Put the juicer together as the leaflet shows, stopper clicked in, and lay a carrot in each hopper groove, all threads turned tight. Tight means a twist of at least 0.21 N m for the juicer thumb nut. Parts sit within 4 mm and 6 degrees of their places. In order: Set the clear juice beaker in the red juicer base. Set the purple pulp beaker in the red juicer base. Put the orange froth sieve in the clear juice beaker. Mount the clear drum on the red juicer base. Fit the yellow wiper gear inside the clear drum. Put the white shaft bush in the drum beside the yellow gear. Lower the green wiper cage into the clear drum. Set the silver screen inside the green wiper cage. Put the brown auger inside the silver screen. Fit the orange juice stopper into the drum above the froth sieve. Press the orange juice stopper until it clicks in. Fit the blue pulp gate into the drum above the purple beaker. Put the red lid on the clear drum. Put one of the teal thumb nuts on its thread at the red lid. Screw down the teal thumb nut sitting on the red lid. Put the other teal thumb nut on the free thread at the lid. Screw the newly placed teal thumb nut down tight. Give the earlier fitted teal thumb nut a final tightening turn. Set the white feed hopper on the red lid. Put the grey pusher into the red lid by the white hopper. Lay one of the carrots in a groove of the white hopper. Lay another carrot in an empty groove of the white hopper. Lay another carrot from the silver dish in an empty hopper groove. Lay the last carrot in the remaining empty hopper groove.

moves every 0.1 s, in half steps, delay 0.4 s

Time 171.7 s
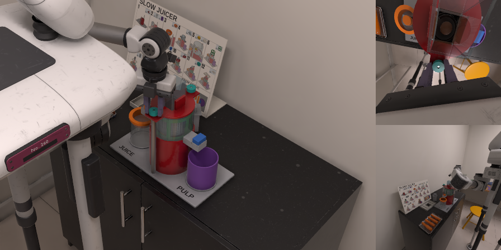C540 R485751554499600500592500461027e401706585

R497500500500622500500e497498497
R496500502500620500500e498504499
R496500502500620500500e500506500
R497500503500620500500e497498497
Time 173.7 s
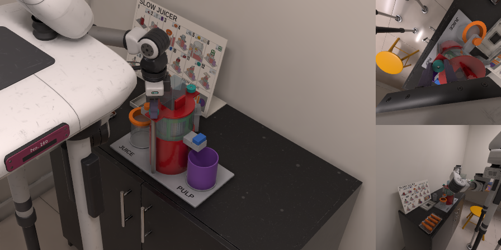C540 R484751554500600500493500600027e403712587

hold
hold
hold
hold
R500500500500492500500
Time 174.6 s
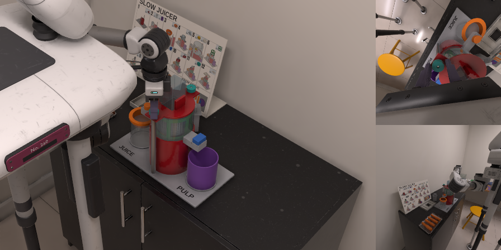C540 R485751554500600500494500600035e403712587

R500500500500380500500
R502502501500380500500e493460478
R499500502500380500500e498490493
R500500500500380500500e499506504
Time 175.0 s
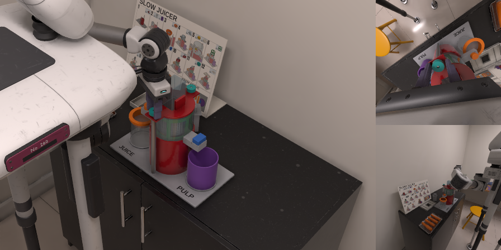C540 R484751554500600500443500582035e400703583

R500500500500380500500e500498500
R500500500500380500500e501498498
R500498500500380500500e500506503
R500500500500380500500e500506503
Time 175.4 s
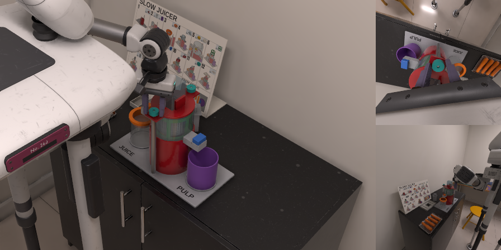C540 R484751554499600500400499508035e398694579

R500500500500380500500e498494496
R500500500500380500500e498494496
R500500500500380500500e502504501
R500500500500380500500e503506503
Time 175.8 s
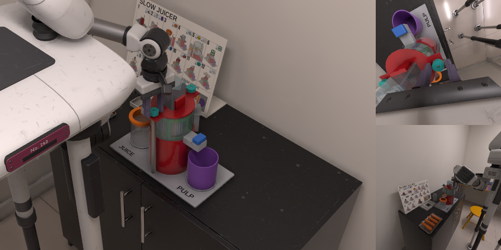C540 R484751554499600500430499429035e398694579

R500500500500380500500e498496496
R500500500502380501500e498496499
R498500499502380501500e500504503
R500500500500380500500e499506502
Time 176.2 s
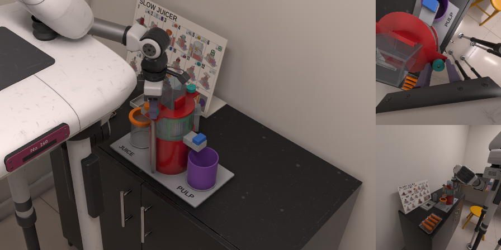C540 R484751554499600499509500400035e398694579

R500500500500380500500e499504502
R500500500500380500500e500496497
R501500498500382500500e498498499
R500500500500388500487e496482489
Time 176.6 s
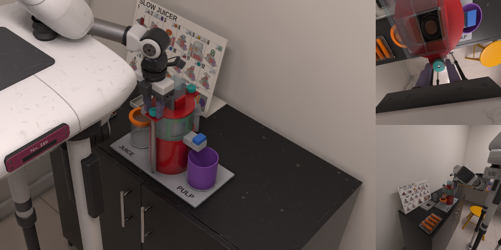C540 R484751554499600500582501443035e398694579

R500500500500428500500
R500500500500472500500
hold
hold
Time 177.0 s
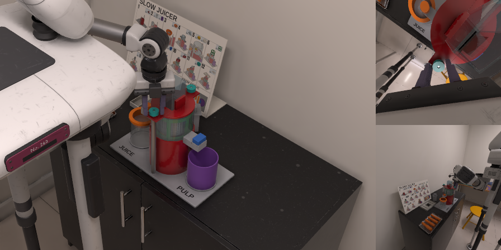C540 R484751554500600499597500526035e397694578

hold
R500500500500508500500
R500500500500550500500
R499500502500594500500
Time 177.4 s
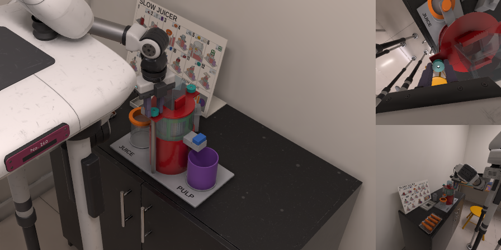C540 R484751554500600499583500555027e397691577

R499500502500614500500e520572538
R499500502500618500500
R499500502500620500500e519556527
R499500502500620500500e511532515
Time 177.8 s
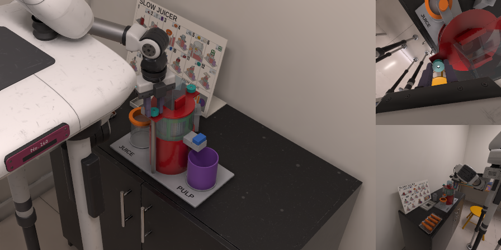C540 R484751554500600500590500543027e397693578

R499500502500620500500e505508504
R499500502500620500500e498496499
R499500502500620500500e500500500
R499500502500620500500e498498499
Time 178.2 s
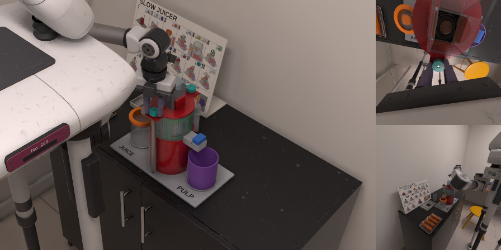C540 R484751554499600499596500471027e401707585

R499500502500620500500e495490496
R499500502500620500500e494488495
R499500502500620500500e498498499
R499500502500620500500e500502500
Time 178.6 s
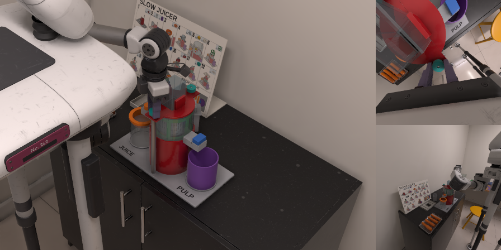C540 R485751554499600500529500404027e402708586

R499500502500620500500e497496497
R499500502500620500500e498502499
R499500502500620500500e502508501
R499500502500620500500e497498497
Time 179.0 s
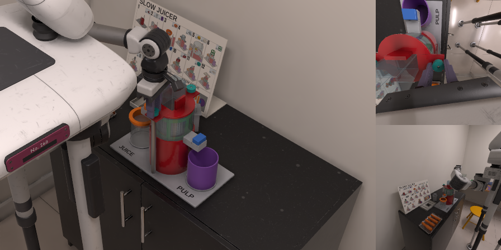C540 R485751554499600500454500411027e402707586

R500500500500620500500e497494497
R500500500500620500500e502504501
R500500500500620500500e500502500
R500500500500620500500e497496497
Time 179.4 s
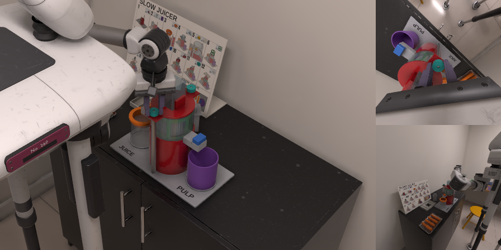C540 R484751554500600501401500489027e402708586

R500500500500620500500e503508503
R500500500500612500500
R500500500500572500500
hold
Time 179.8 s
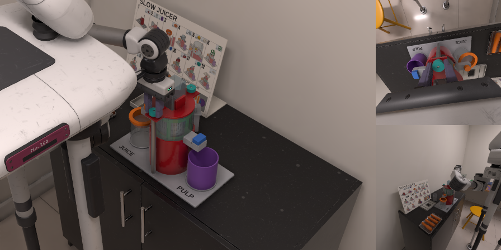C540 R484751554500600500420500561027e402708586

R500500500500504500500
hold
R500500500500500500510
R500500500500500500508
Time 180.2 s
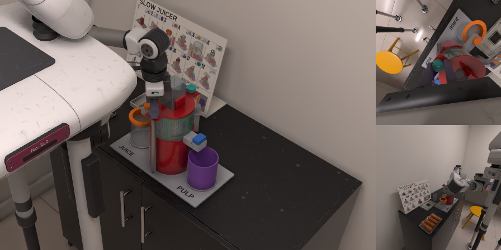C540 R484751554500600500492500600027e403713588

hold
hold
hold
hold
R500500500500492500500
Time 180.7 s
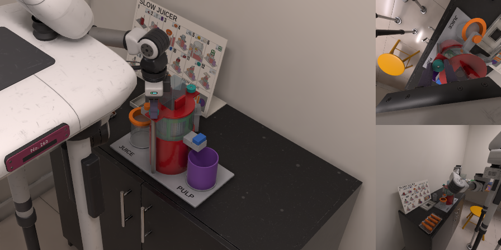C540 R484751554500600500494500600028e404714588

R500500500500452500500e488466487
R500500500500408500500
R500500500500384500500e478426468
R500500500500380500500
R500500500500380500500
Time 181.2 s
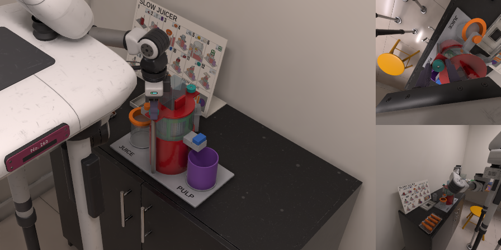C540 R484751554500600500494500600035e403713588

R500500500500380500500e488456477
R499498502500380500500e498488493
R500498500500380500500e500498500
R500500500500380500500e500500500
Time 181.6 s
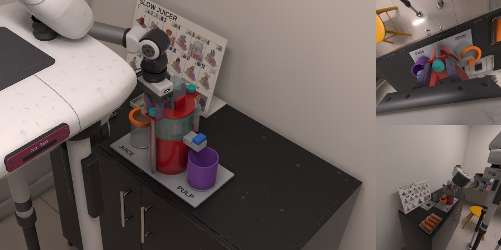C540 R485751554500600501426499567035e399699582

R500500500500380500500e499502502
R500500500500380500500e497504503
R500500500500380500500e496498499
R500500500500380500500e496500499
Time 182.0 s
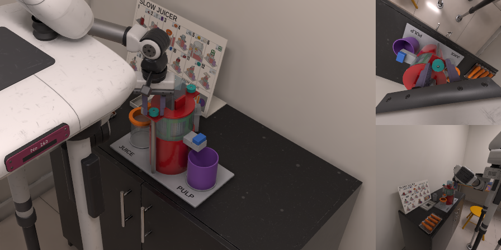C540 R484751554499600501401499487035e398694579

R500500500500380500500e497502500
R500500500500380500500e500506503
R500500500500380500500e498498499
R500500500500380500500e500498497
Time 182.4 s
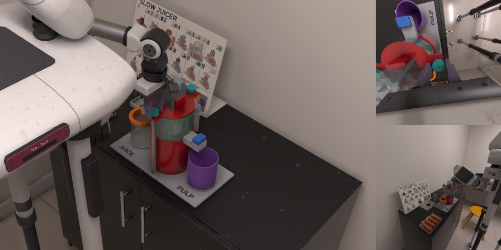C540 R484751554499600500438499422035e398694579

R500500500502380501500e500500500
R500500500502380501500e500504503
R500500500500380500500e498496496
R501500498500380500500e497496497
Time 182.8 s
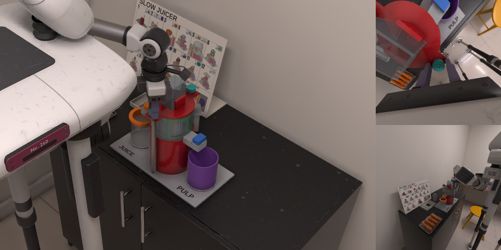C540 R484751554499600499530500405035e398694579

R498500499500380500500e501500498
R500500500500380500500e502504501
R500500500500388500487e498490493
R500500500500430500500
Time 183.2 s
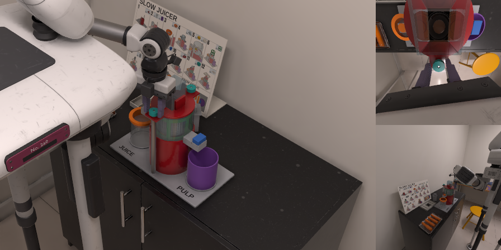C540 R484751554499600499592500462035e398694579

R500500500500474500500
R500500500500496500500
hold
hold
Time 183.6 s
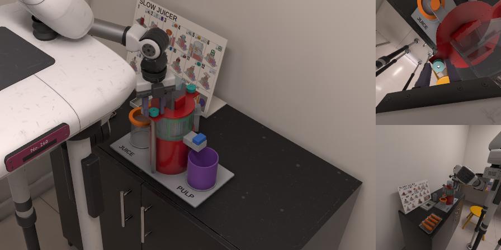C540 R484751554500600499589500545035e397693578

R500500500500508500500
R500500500500548500500
R500500500500592500500e513558534
R500500500500616500500
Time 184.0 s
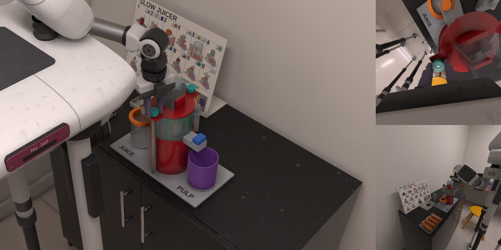C540 R484751554500600499584500555027e397692577

R500500500500620500500
R500500500500620500500e515548523
R499500502500620500500e508522509
R499500502500620500500e502510504
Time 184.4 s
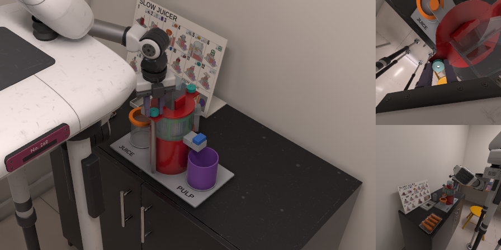C540 R484751554500600499597500524027e398697581

R499500502500620500500e497500500
R500500500500620500500e500496500
R500500500500620500500e500504503
R500500500500620500500e499502502
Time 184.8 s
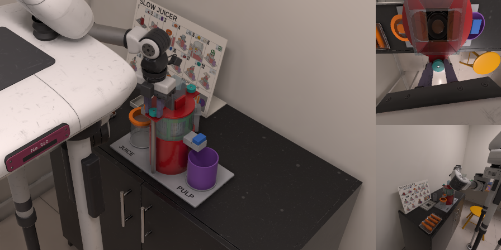C540 R484751554499600500581500441027e402707586

R499500502500620500500e497496497
R499500502500620500500e498500499
R499500502500620500500e500504500
R500500500500620500500e498498499
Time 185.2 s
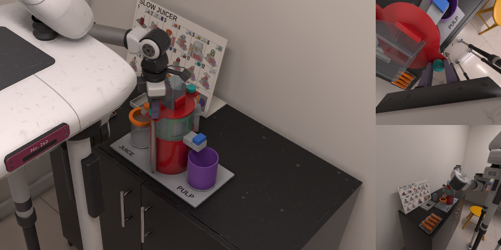C540 R485751554499600500507500400027e402708586

R500500500500620500500e500500500
R500500500500620500500e502504501
R500500500500620500500e498500499
R500500500500620500500e500496497
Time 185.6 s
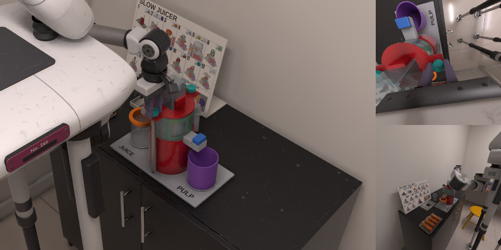C540 R485751554499600501428500431027e402708586

R500500500500620500500e502506501
R500500500500620500500e498500499
R500500500500620500500e500496497
R500500500500620500500e503508503
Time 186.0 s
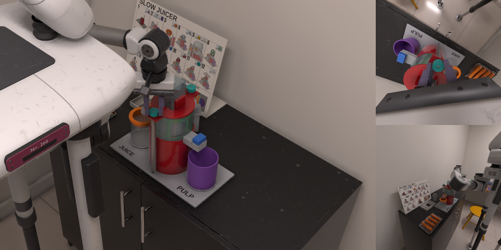C540 R484751554500600501401500510027e402708586

R500500500500612500500
R500500500500572500500
R500500500500528500500
hold
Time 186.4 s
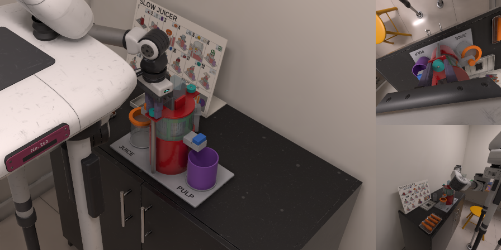C540 R484751554500600500444500583027e401708586

hold
R500500500500500500510
R500500500500500500508
hold
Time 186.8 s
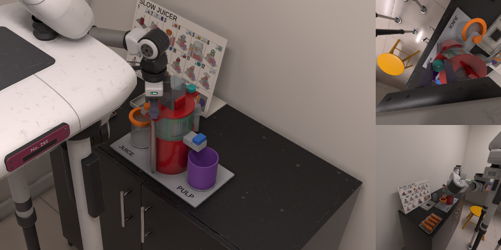C540 R484751554500600500494500600027e404714588

hold
R500500500500492500500
R500500500500452500500e488466487
R500500500500408500500
R500500500500384500500
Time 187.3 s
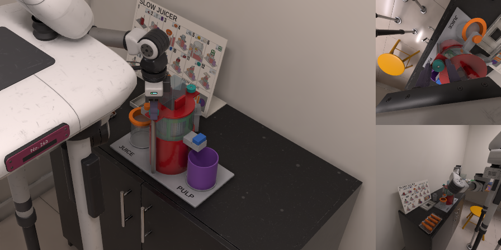C540 R484751554500600500494500600035e404714588

R500500500500380500500e480424465
R500500500500380500500
R500500500500380500500e491454477
R500500500500380500500e497484492
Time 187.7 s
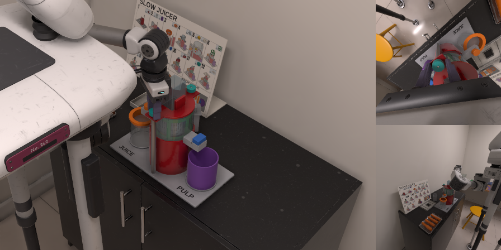C540 R485751554500600500452500588035e401708586

R500500500498380499500e498500499
R499498502500380500500e500500500
R500498500500380500500e500504503
R500500500500380500500e500500500
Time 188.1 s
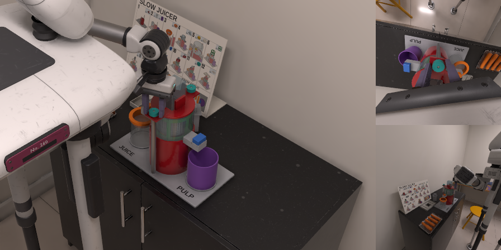C540 R484751554499600501402499519035e398694579

R500500500500380500500e497500500
R500500500500380500500e498498499
R500500500500380500500e499504502
R500500500500380500500e498500499
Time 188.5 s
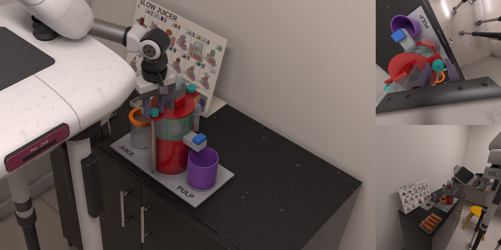C540 R484751554499600500422500437035e398694579

R500500500500380500500e498500499
R500500500500380500500e498498499
R500500500500380500500e499504502
R500500500500380500500e498500499
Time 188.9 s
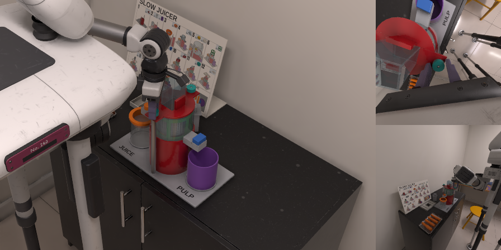C540 R484751554499600500487500401035e398694579

R500500500500380500500e501500498
R500500500500380500500e498498499
R498500499500380500500e500504500
R500500500500380500500e501498498
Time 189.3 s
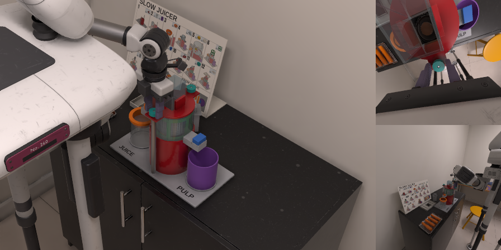C540 R484751554499600499575500434035e398694579

R500500500500388500479e502492494
R500500500500430500500
R500500500500474500500
R500500500
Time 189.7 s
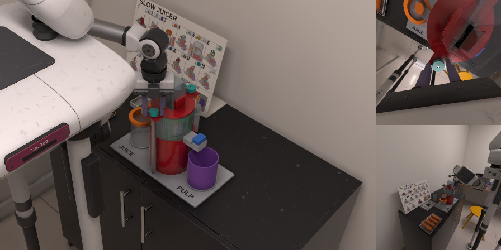C540 R484751554500600499600500505035e397694579

hold
hold
R500500500500508500500
R500500500500546500500
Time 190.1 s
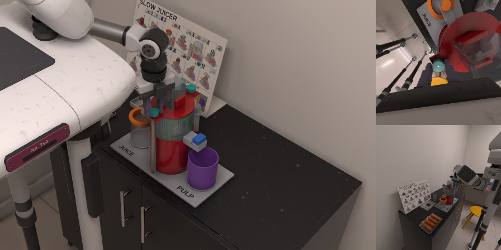C540 R484751554500600500584500555028e397692577

R500500500500590500500e515560534
R500500500500614500500
R498500499500618500500
R498500499500616500500e516542519
